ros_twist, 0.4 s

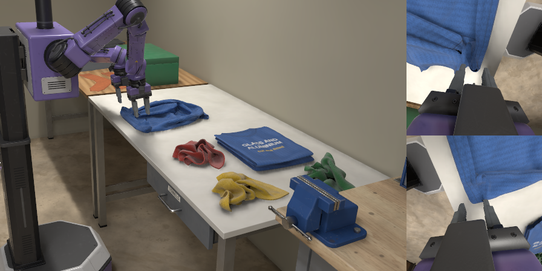R 406 -109 890, 12 -1 -99, 99 -1 12, 42. L 405 105 889, 12 0 -99, -99 0 -12, 40. Base. Camera -284 -1876 1546, 46 81 -37, 88 -48 5

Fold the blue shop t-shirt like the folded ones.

right_twist: {linear: {x: 0.017, y: 0.000, z: 0.002}, angular: {x: 0.01, y: 0.17, z: 0.00}}
right_gripper: {position: 0.042}
left_twist: {linear: {x: 0.020, y: -0.002, z: 0.005}, angular: {x: 0.01, y: 0.17, z: 0.00}}
left_gripper: {position: 0.040}
cmd_vel: {linear: {x: 0.000, y: 0.000}, angular: {z: 0.000}}
